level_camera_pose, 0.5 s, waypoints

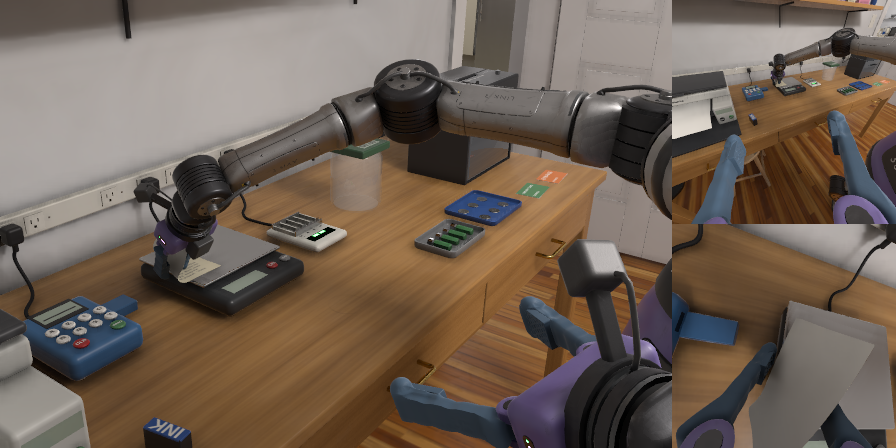R -262 519 1021, -37 81 46, 66 -12 74, 20. L 99 277 405, -42 29 86, 83 -26 49, 100. Camera 1341, 0 40 92, 100 -1 0
R434630505463581546566488574020 L525569351458529586583474549100

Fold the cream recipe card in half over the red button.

R436629507442579521564528572017
